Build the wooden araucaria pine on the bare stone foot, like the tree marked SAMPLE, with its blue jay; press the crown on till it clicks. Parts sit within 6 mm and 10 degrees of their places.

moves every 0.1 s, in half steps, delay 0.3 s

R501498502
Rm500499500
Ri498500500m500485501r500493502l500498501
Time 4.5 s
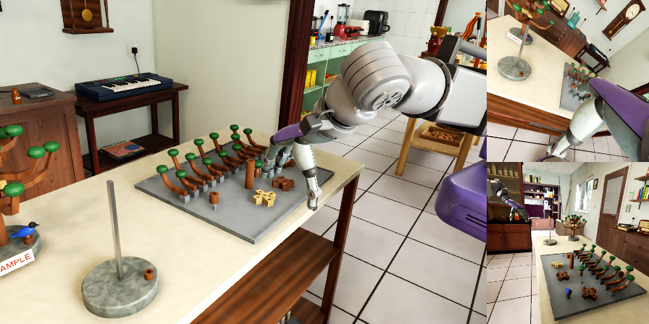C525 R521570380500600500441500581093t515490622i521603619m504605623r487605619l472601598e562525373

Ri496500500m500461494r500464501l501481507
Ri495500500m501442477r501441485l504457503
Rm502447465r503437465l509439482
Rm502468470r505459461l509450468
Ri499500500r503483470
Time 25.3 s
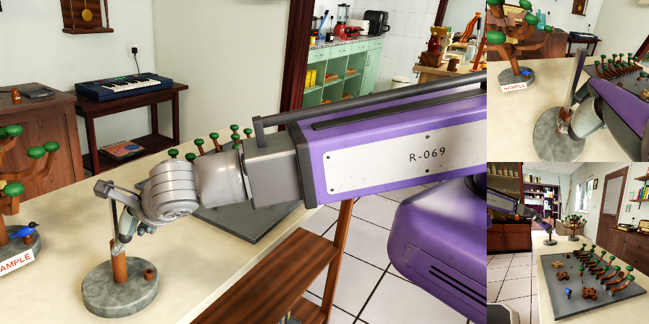C525 R448605383454588493484500599007t515527621i515566623m507533570r492528565l483531556e504555361

Rm500501504r499503507l500501509
Rm499501506r500501503l500501507
Rr500501503
hold
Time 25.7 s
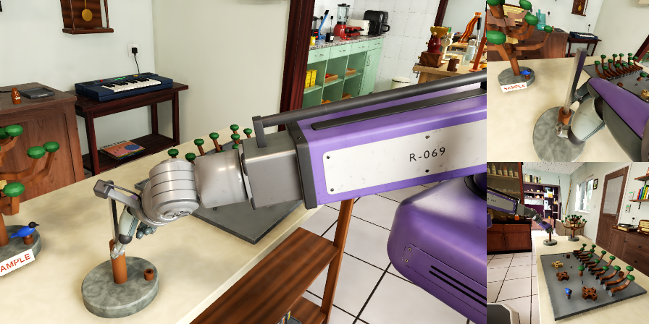C525 R448604383454588493484500599017t515521622i515573623m507534579r491530574l483531564e504555361

Rm500501503l500501502
Rm500501502
R502494499
R502486499m500501501
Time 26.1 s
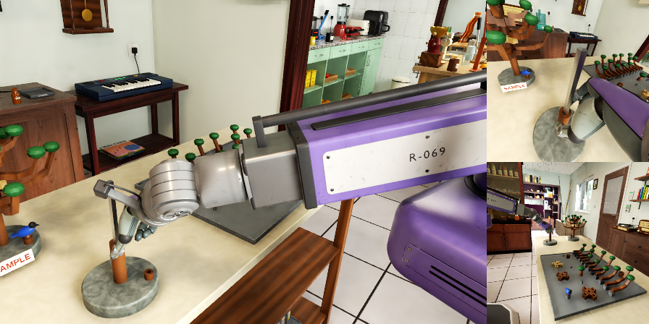C525 R448604383454588493484500599018t515521622i515573623m506535585r491531578l482532570e504555361

R503476501m500501501
R514468510499498498500
R534462523497494493500
R552466540498490488500t500503500i500498500
R559476559496488484500t500504499i500499500
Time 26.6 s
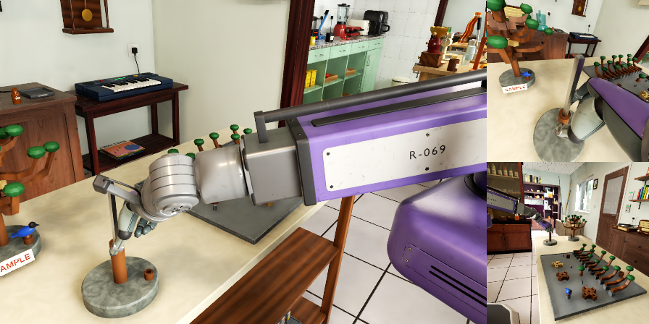C525 R449601383454589493484500599018t515521622i515573623m506536587r491531578l482532570e504552361

R559488576497486480500t501509498i501493500m500499498r500499497l500500499
R553498589496486474500t500501500i500499500m500500501r500500499l500500501
R552506598498486473500t500502500i500499500m500500501
R551510602499486475500t499497501m500501501
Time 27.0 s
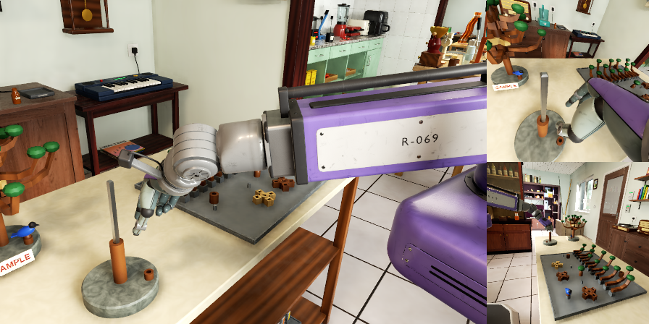C525 R459596393464592487477504597013t515525621i515571623m506536586r491531578l482532570e512545371

R558512609500486477500
R562514609500484477500
R567514611502484478500
R571516610504484482500
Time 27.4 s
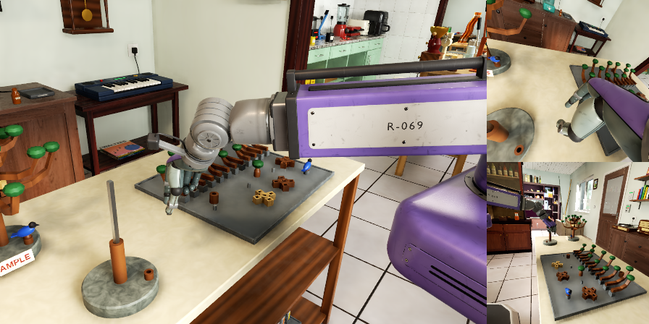C525 R471599415484597483468511594013t515525622i516570623m506537587r491532578l482532570e515543389

R574516611504482483500
R578516610503482486500
R581514608506482487500
R585514607507482489500
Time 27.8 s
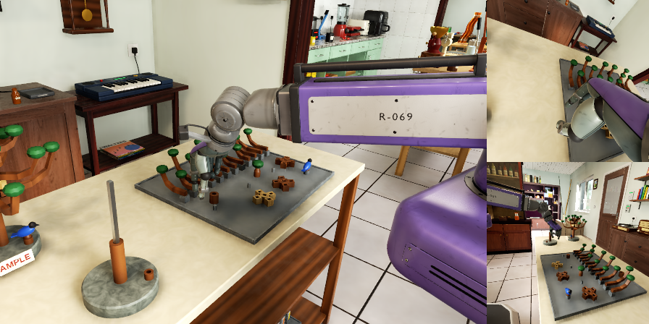C525 R483602434496598483459514590013t515525622i516570623m506537587r491532578l482532570e522544407

R588512604507480491500
R592514602508480493500
R593512600511480496500
R594512597511482496500
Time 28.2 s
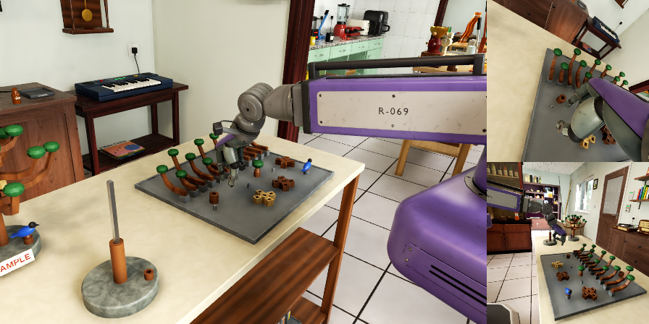C525 R499605454505599486449515585013t515525622i516570623m506537587r491532578l482532570e533546424

R595510595512482498500
R597512594512482498500
R597512592512480498500
R596512590512480498500
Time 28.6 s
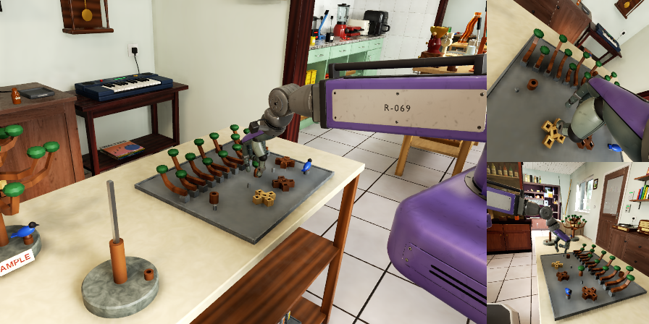C525 R519607476509599494438510578014t515525622i516570623m506537587r491532578l482532570e548549439

R593510587512482498500
R589510584512484498500
R586510581511484500500
R579510575511484500500
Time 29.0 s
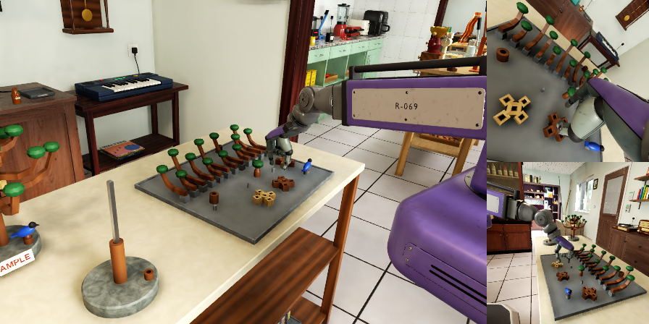C525 R537610494510599502428506570014t515525622i516570623m506537587r491532578l482532570e563552452

R572508567510486498500
R562508558508488499500
R551508545506490500500
R536508533504494500500
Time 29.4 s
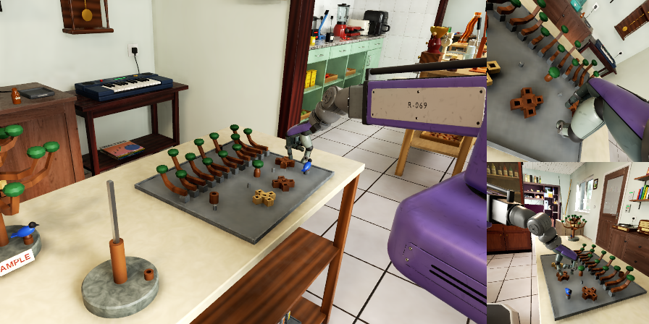C525 R550612507509599509422502563014t515525622i516570623m506537587r491532578l482532570e577555464

R520506518504496499500
R510502509
hold
hold
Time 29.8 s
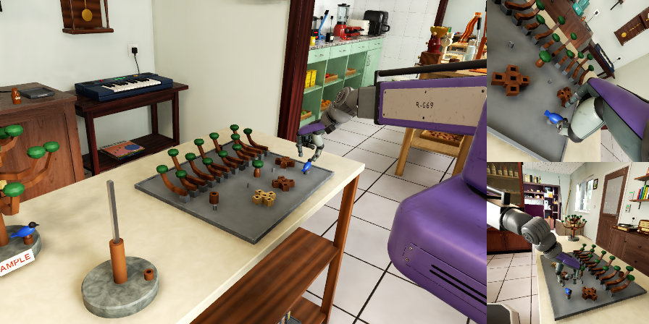C525 R558613514509599512419500559014t515525622i516570623m506537587r491532578l482532570e583557471

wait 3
R499498498
R499498496
hold
hold
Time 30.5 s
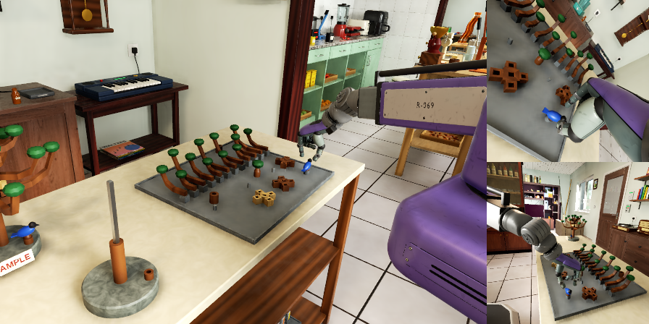C525 R558613514509599513419500559014t515525622i516570623m506537587r491532578l482532570e583557471

hold
R502508499
R504518499
R504528499499500498500
R504532499
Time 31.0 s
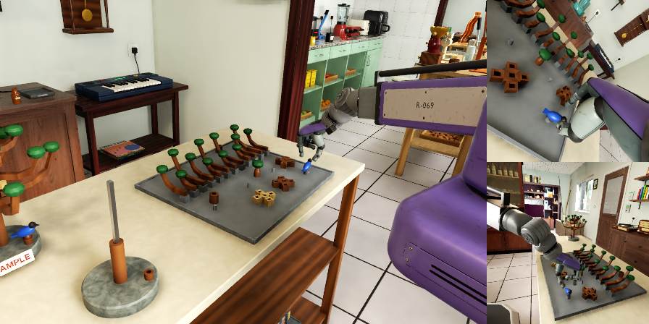C525 R558613514509599513419500559014t515525622i516570623m506537587r491532578l482532570e583557471

R502528499
R502520499
hold
hold
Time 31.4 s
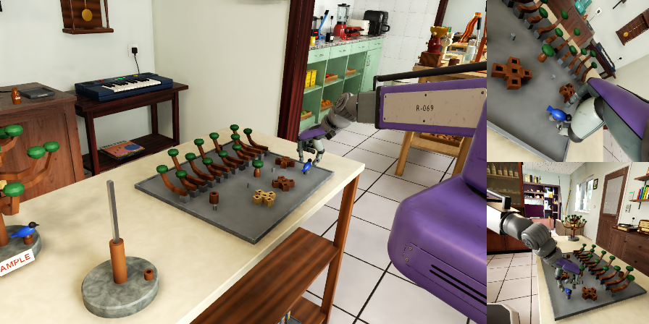C525 R558620514510599512419501559014t515525622i516570623m506537587r491532578l482532570e583562471

hold
Rt500504500i499499500
R500500500t500505500i499497500
Rt500505500i500497500
Rt500505500i500496500
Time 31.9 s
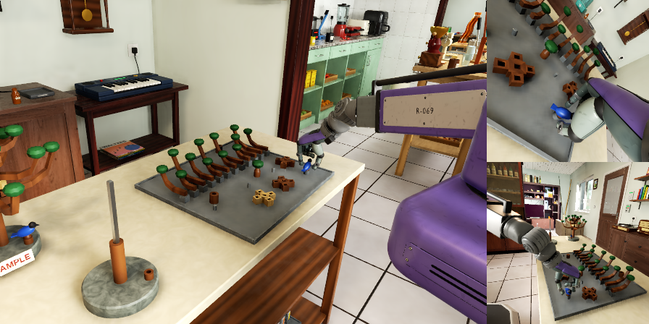C525 R558621514510599512419501559012t515526622i515570623m506537587r491532578l482532570e583563471

Rt500504500i501495499
Rt500504500i501495499
Rt500499500i500499500
Rt501506498i501496500m500499499l501500500
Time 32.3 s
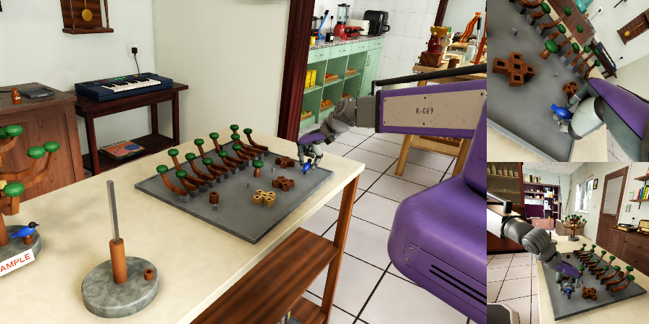C525 R558621514510599512419501559005t515531622i515566623m506537587r491532578l482532570e583563471

Rt501513495i501489498m500498496r500499496l501500497
Rt502518493i502483496l502499496
R502500499i502483496m500498496r500499496
Rt502518494i503482495m500498496r500499496l502499496
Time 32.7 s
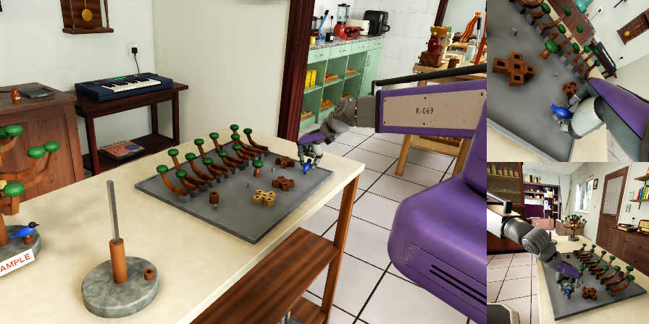C525 R558621514510599512419501559003t515533622i516565623m506536586r491531578l482532569e583563471

Rm500498496r500499496l501499496
Rm500499496r500499496
Rm501499496r500499496l501499496
Rm501499496r500499496l501500497
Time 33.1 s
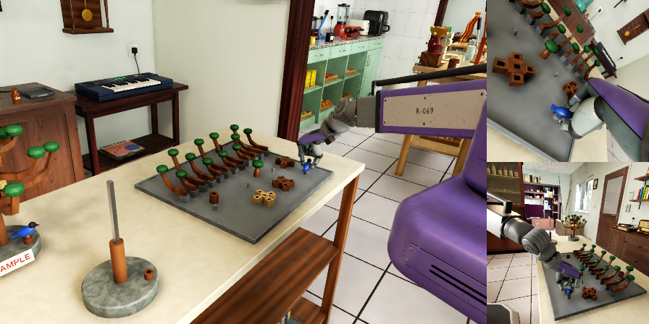C525 R558621514510599513419501559000t515534622i516564622m506533581r491530573l483530564e583563471

R500494500m500499496r500499496
R500486500m500499496r500499496l500501498
R500472500
R499462496m500500496r500500496l500501499
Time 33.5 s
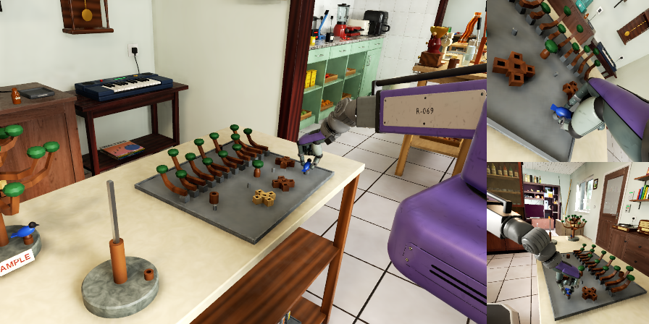C525 R558621514510599512419501559000t515534622i516564622m507532575r492529569l484530560e583563471

R484456480499502498500
R465458464497506497500
R446464448497512497500t503518493m500500498r500500497l501500499
R436472437498514494500
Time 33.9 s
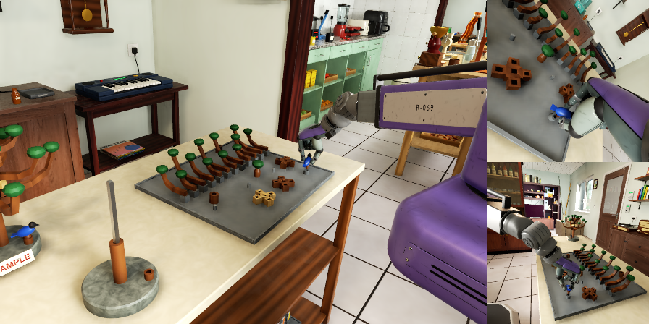C525 R557615513510599512419501559000t515534622i516564622m507532572r492529566l483531558e582558470

R427480425497516493500
R420484419495516493500
R415490415495518493500
R411492412495518493500
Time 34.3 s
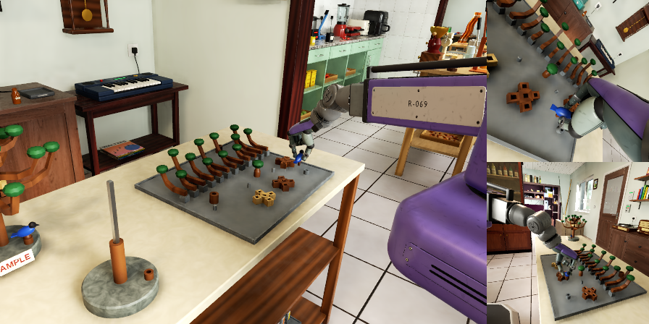C525 R544609499516598509426506567000t515534622i516564622m507532570r492528565l483531556e570552458

R411494410495518493500
R411496405496518495500
R411498401498520494500
R413498398499520496500
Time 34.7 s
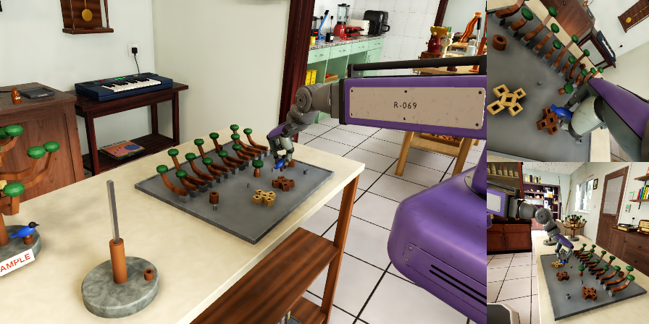C525 R527607482521598504435511575000t515534622i516564622m507532570r492528565l483531556e554549444

R414496396499518498500
R417496392498518501500
R422496388501518502500
R425496387501518504500
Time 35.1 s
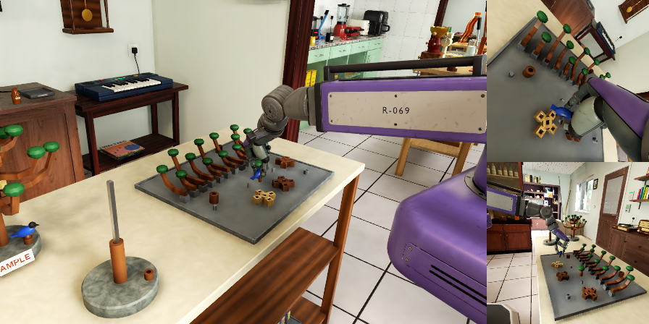C525 R510607462524597501445513583000t515534622i516564622m507532570r492528565l483531556e537549427

R429496384504516505500
R430496383504516505500
R430496383504516505500
R433496384503516507500
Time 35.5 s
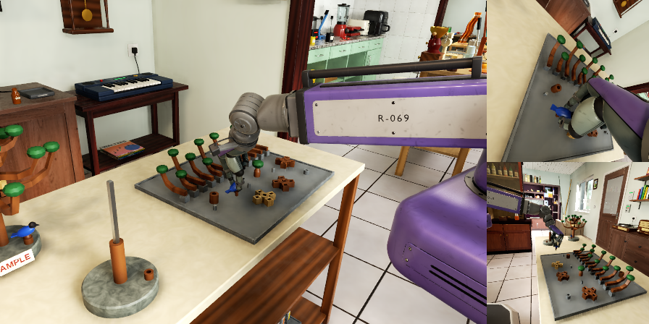C525 R495606440523597502455509589000t515534622i516564622m507532570r492528565l483531556e524549408

R434496386503516507500
R436496387505514507500
R435498390505514507500
R437500395504514505500
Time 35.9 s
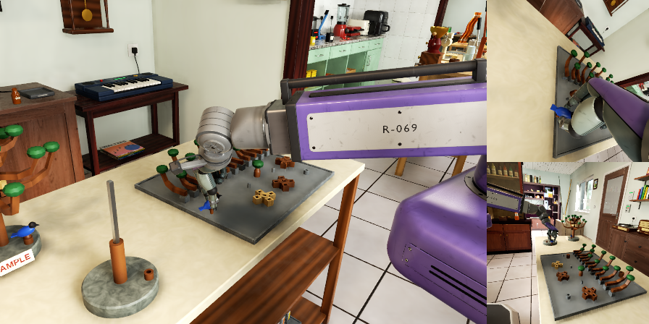C525 R484606420519598503463505593000t515534622i516564622m507532570r492528565l483531556e512549389

R438504404502516506500
R441508411501516504500
R447512422501514504500
R454516434501510502500
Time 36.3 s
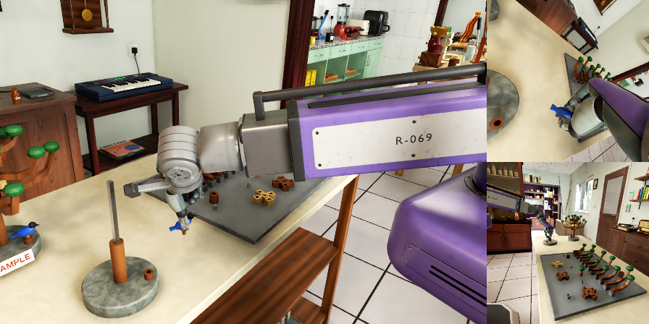C525 R470606397515599505474499597000t515534622i516564622m507532570r492528565l483531556e500551370

R465520451499508503500
R477524466
R489516483
hold
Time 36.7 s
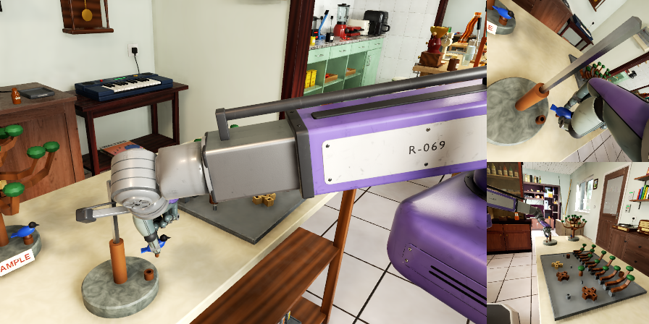C525 R462609386514599505480497598000t515534622i516564622m507532570r492528565l483531556e489554358

Rt504518493
hold
R503500501500502500500
hold
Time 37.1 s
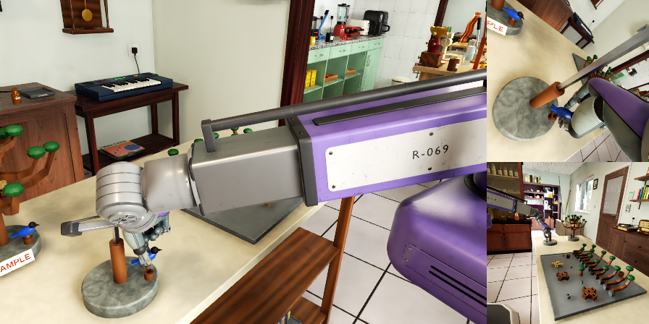C525 R461611384514599505481498598000t516534622i516564622m507532570r492528565l483531556e487556357

R501498502
R501498502500498500500
R503502501501496502500
R503504503
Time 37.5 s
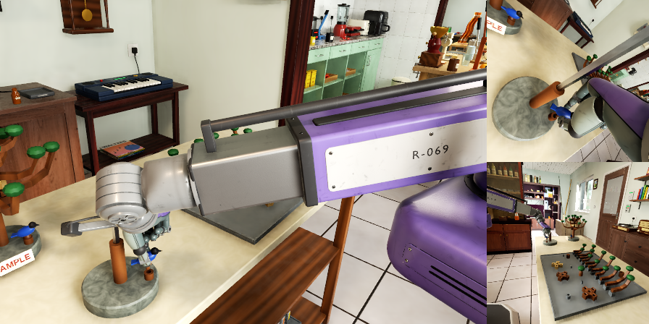C525 R461612384514599505482498598000t516534622i516564622m507532570r492528565l483531556e487556357

R503504503500496504500
R503506503
R503508501
R501510502
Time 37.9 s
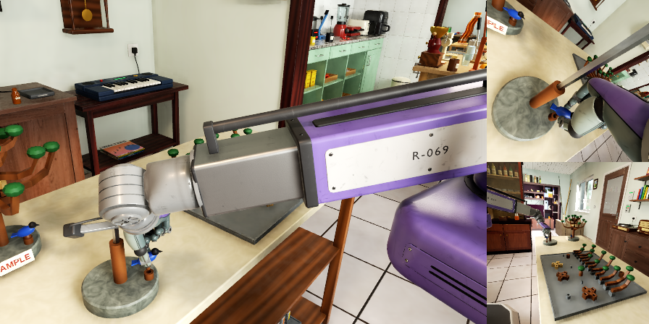C525 R461613384513599505479498598000t516534622i516564622m507532570r492528565l483531556e488557357

R500510500
R502510499
R503498501
R501496502
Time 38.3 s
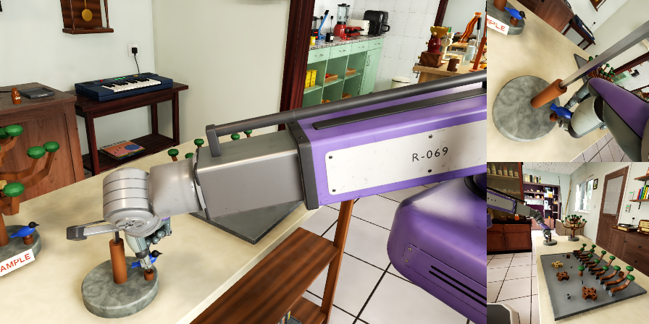C525 R461614384512599505479498598000t516534622i516564622m507532570r492528565l483531556e489558357

hold
hold
hold
hold
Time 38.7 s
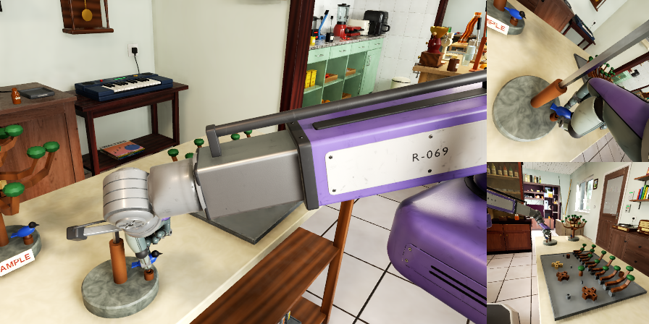C525 R461614384512599505479498598000t517534622i516564622m507532570r492528565l483531556e489558357

R503496501
R503494501
R503492501
R502492499t501518493
hold
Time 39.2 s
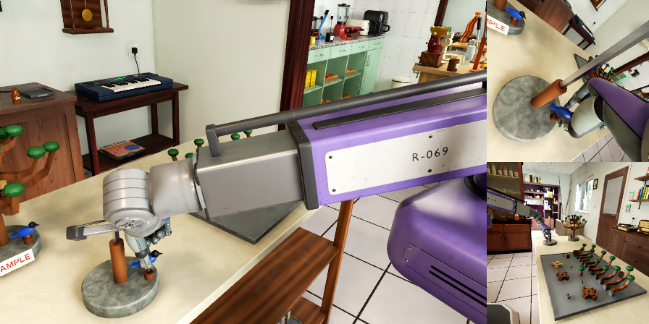C525 R461613384512599505479498598000t517534622i516564622m507532570r492528565l483531556e489557357

hold
hold
hold
hold
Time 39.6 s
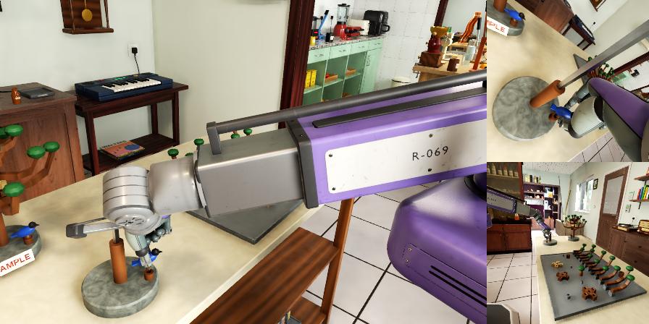C525 R461613384512599505479498598000t516534622i516564622m507532570r492528565l483531556e489557357

R503498503
hold
hold
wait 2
R501498502496500501500
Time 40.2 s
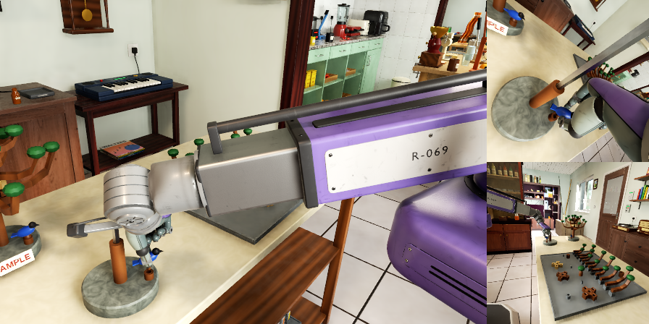C525 R461613384512599505479498598000t516534622i516564622m507532570r492528565l483531556e489557357

R500500500494498502500
R500504500
R500508500
R501510502
R503510501
R503498501
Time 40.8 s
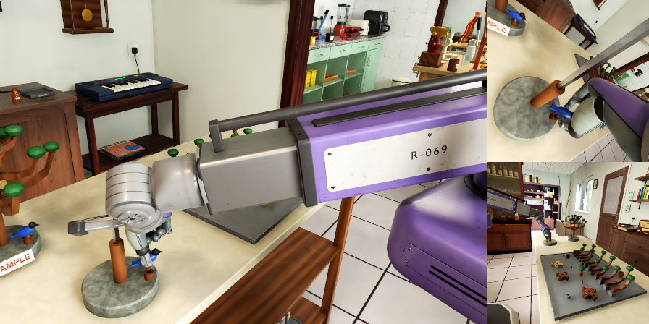C525 R461613384511599503478500598000t516534622i516564622m507532570r492528565l483531556e489557358

hold
hold
hold
hold
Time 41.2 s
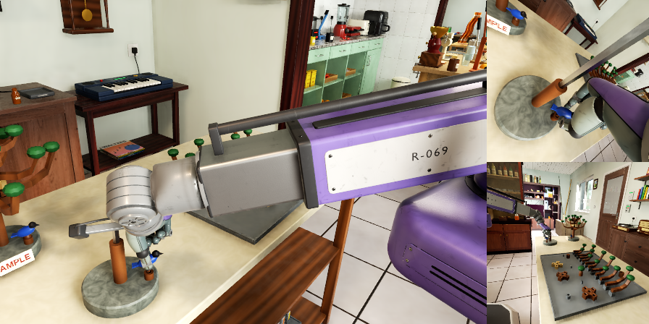C525 R461614384511599503478500598000t515534622i516564622m507532570r492528565l483531556e489557358

hold
R503496501
R503494501
R503492501
R501492502
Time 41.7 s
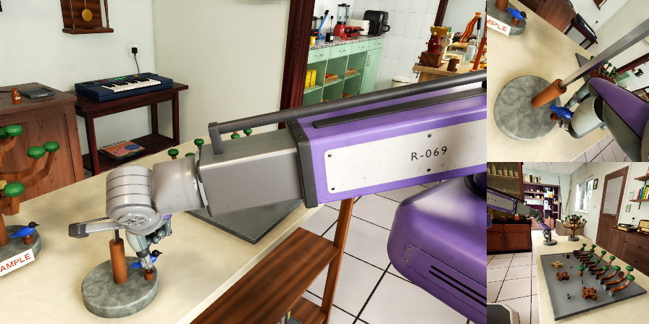C525 R461614384511599503478500598000t515534622i516564622m507532570r492528565l483531556e489557358

hold
hold
R502498499
hold
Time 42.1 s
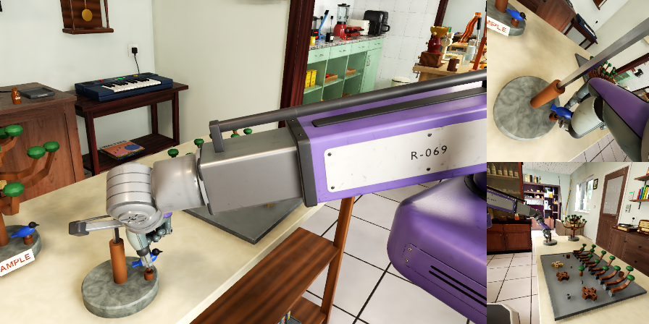C525 R461613384511599503478500598000t515534622i516564622m507532570r492528565l483531556e489556358

hold
R503498501498502501500
R503500501499506503500
R503502501499508503500
R500508500
R500510500
R500510500
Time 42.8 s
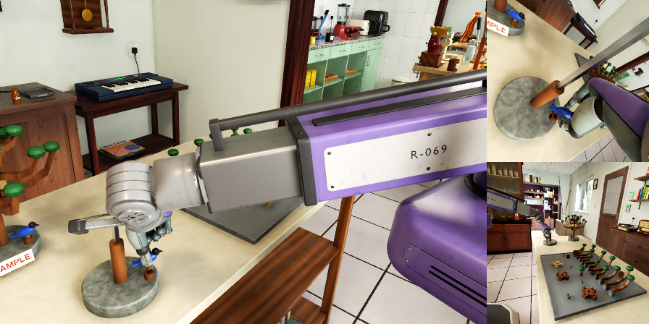C525 R461613384511599502480500598000t515534622i516564622m507532570r492528565l483531556e489556358

R503498501
hold
Rt504518493
hold
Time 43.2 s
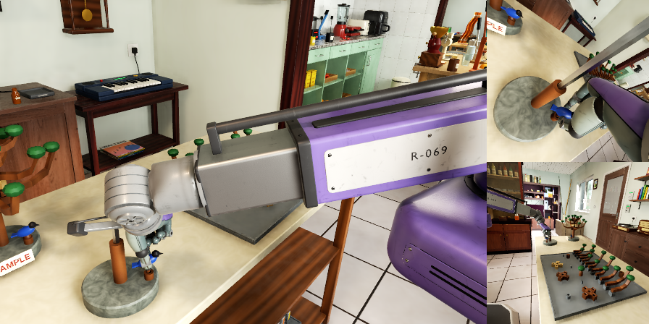C525 R461614384510599502482500598000t515534622i516564622m507532570r492528565l483531556e489557358

hold
hold
hold
R502496499
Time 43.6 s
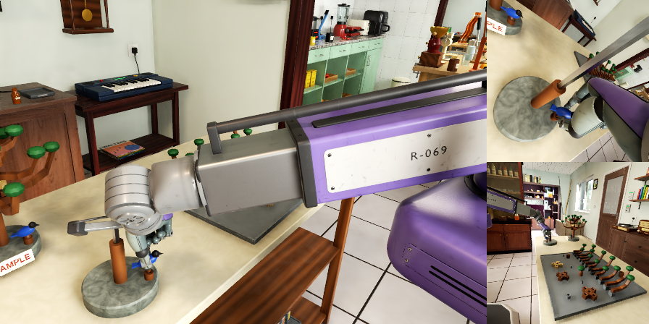C525 R461614384510599502482500598000t516534622i516564622m507532570r492528565l483531556e489557358

R502494499
R501492502
R501492502
hold
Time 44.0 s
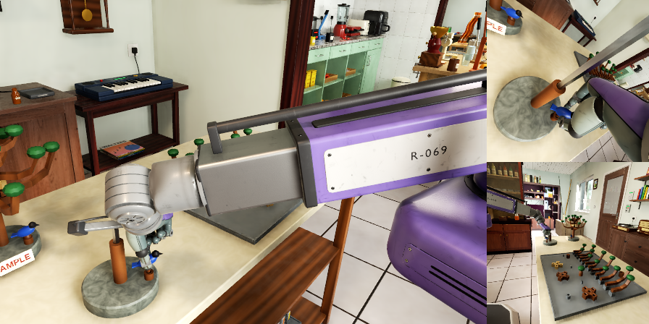C525 R461614384510599502482500598000t516534622i516564622m507532570r492528565l483531556e489557358

hold
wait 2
R503500501497496499500
R503502501
R503506501
